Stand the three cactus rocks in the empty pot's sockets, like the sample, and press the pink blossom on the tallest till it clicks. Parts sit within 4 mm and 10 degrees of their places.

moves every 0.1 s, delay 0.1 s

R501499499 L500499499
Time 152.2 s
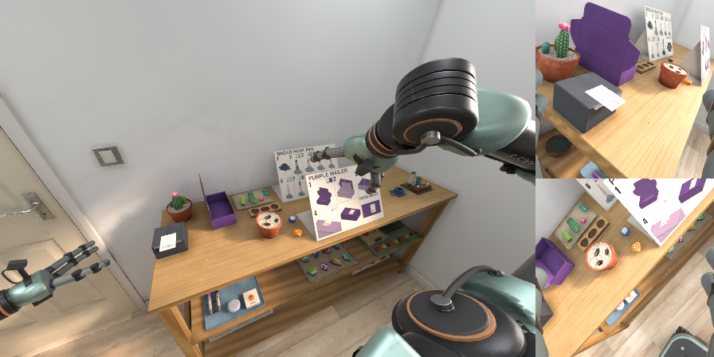C531 R544548340499573568588533466126t500425646i512574647m488574647e618536289 L375612329558507581580476445126t500575645i512426647m488426647e395612224 E467531

R500500499
R496502499498499502500
R491507500495497504500
R484511501491496507500
R477516503487494510500
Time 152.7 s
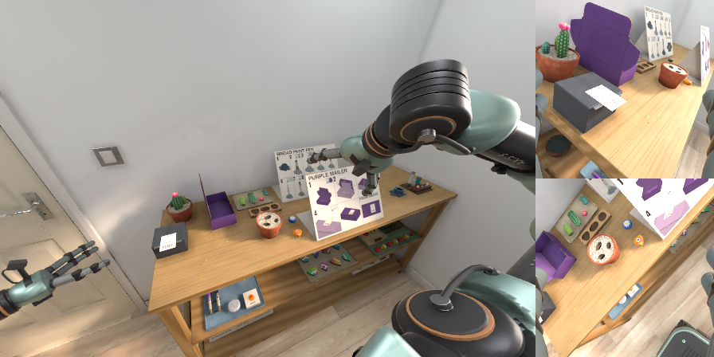C531 R540551340492577563587536467126t500425646i512574647m488574647e617538293 L374612330558507581580476445126t500575645i512426647m488426647e395612224 E467531

R472520501483494512500
R466523500479493515500
R463523499476494518500
R460523499474495522500
R458523500471497524500e490532526
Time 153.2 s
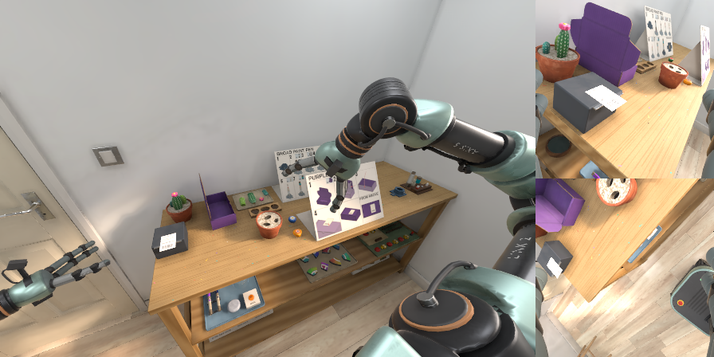C531 R522563340463588528579546460126t500425646i512574647m488574647e613543302 L375611330558507581580476445126t500575645i512426647m488426647e395612224 E467531

R460522504469501525500e491525518
R462519506468505526500e492525514
R465518510467508527500e492534513
R471519517467512526500e493535509
R478522524467515525500
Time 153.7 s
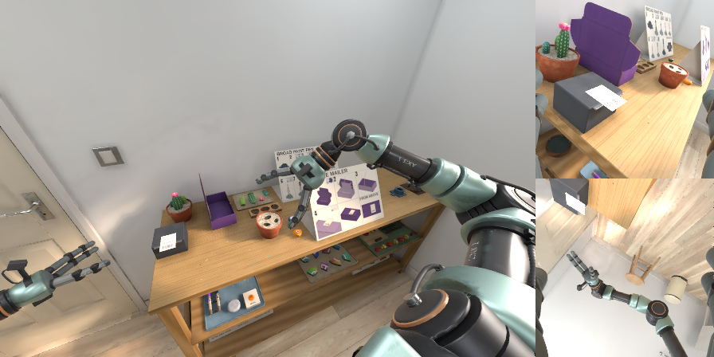C531 R502574344425565488551544426126t500425646i512574647m488574647e609559309 L375612329558507581580476445126t500575645i512426647m488426647e396612224 E467531

R486525529469518522500
R493529534469521520500
R500532535472521517500
R506537535474522514500
R511539532477521511500
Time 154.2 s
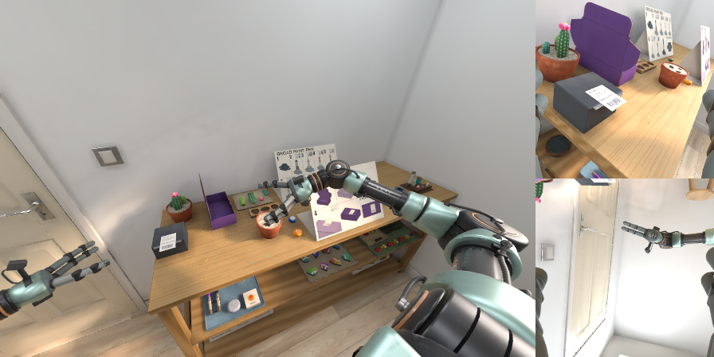C531 R498589362405529493509508401126t500425646i512574647m488574647e608575307 L375612329558507581580476445126t500575645i512426647m488426647e395612224 E467531

R515539528480520508500
R516536522483517506500
R514529516487513504500
R510520510491509503500
R507511505495506501500
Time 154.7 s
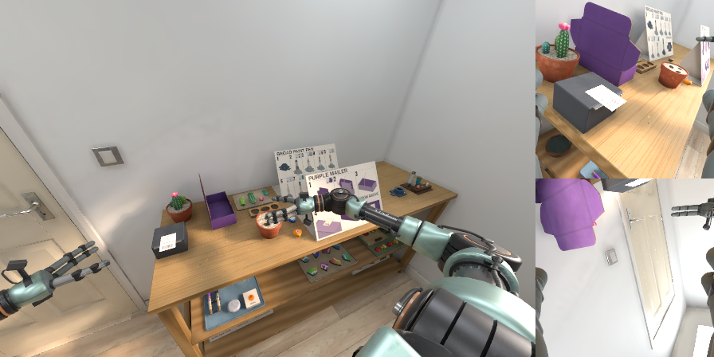C531 R505606374403519513483479404126t500425646i512574647m488574647e608584302 L375612329558507581580476445126t500575645i512426647m488426647e395612224 E467531

R503504501
hold
hold
hold
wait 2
R501498497
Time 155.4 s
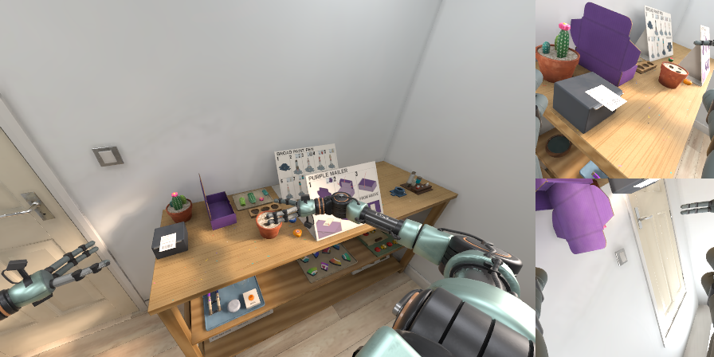C531 R506607375403520515480477405126t500425646i512574647m488574647e608584302 L375612329558507581580476445126t500575645i512426647m488426647e395612224 E467531

R501497496
hold
R501498497
hold
hold
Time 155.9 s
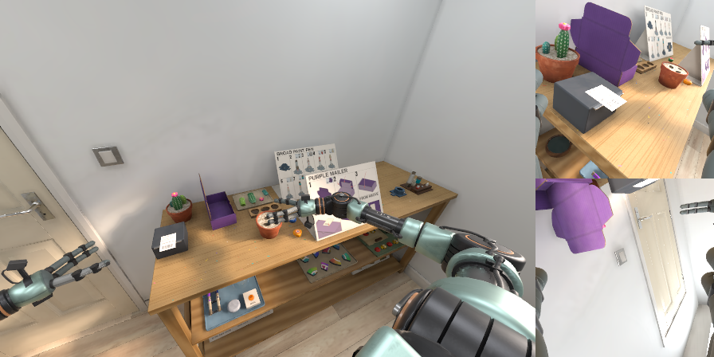C531 R506607375403520515480477405126t500425646i512574647m488574647e609582302 L375612329558507581580476445126t500575645i512426647m488426647e395612224 E467531

R497499494500502501500t500505500i500495500m500495500 L495497493498500503500t500495500i500505500m500505500
R493500490500504501500t500512500i500488500m500488500 L489496486496499506500t500488500i500512500m500512500
R488503485500508501500 L480493476493499510500t500488500i500512500m500512500
R485506482499511501500t500510499i500489499m500489499 L474492469491498512500t500490500i500511500m500511500
R486511481498514501500t500507500i500489500m500489500 L471490464489498514500t500493500i500511500m500511500
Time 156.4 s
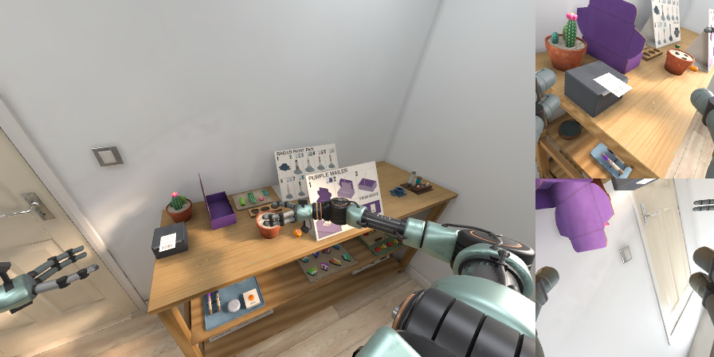C531 R501609370405518525471476407107t500437646i512561647m488561647e611577301 L367610321555522581584482448106t500562646i512439647m488439647e390610218 E467531

R489513482497514500500t500506500i500489500m500489500 L472491464489498514500t500494500i500511500m500511500
R494511486496512499500t500506500i500488500m500488500e503502495 L477491471491498512500t500495500i500511500m500511500
R497507491497509499500t500506500i500489500m500489500e502502496 L484493478493499509500t500494500i500511500m500511500
R499507493497506498500t500507500i500488500m500488500e501505496 L489494483494499507500t500493500i500511500m500511500
R499508493497505498500t500508500i500488500m500488500e500510494 L489494484495499507500t500492500i500511500m500511500
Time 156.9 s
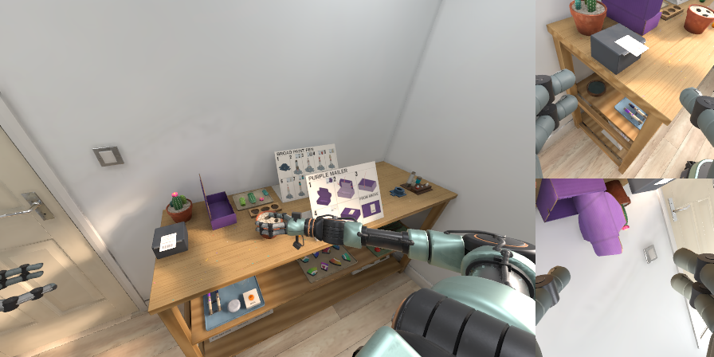C531 R497614365411521541454472416080t500447646i512544647m488544647e613578298 L356607308546544577588491453081t500553646i512455647m488455647e383605209 E467531

R499504493497507499500t500509500i500488500m500488500e500512493 L487494481495499507500t500491500i500512500m500512500
R500504491497510499500t500509500i500488500m500488500e500512492 L482492473493499509500t500491500i500512500m500512500
R499506488495512499500t500509500i500488500m500488500 L477489466491499512500t500491500i500512500m500512500
R498509485493513498500t500509500i500489500m500489500 L474488460489499514500t500491500i500505500m500505500
R496511482491512496500t500511500i500494500m500494500 L473487457488499515500t500489500i500506500m500506500
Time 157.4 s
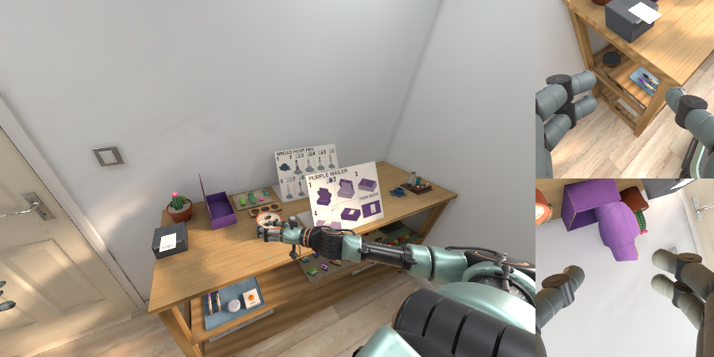C531 R497619361421527554439467428050t500460646i512527647m488527647e612589292 L346604294535561571589501455052t500540646i512471647m488471647e378599201 E467531

R492511479489510495500t500512500i500496500m500496500 L471486454488498516500t500488500
R487509476488508496500t500512500 L471487454488498515500t500497499i500503499m500503499
R479506476488505497500t500502499i500496499m500496499 L471487453488499515500t500490498i500509498m500509498
R474504478489502498500t500501500i500499500m500499500 L472488454488499515500t500497500i500501500m500501500
R469505484490499498500t500504499i500497499m500497499 L473488455487499515500t500489498i500506499m500506499
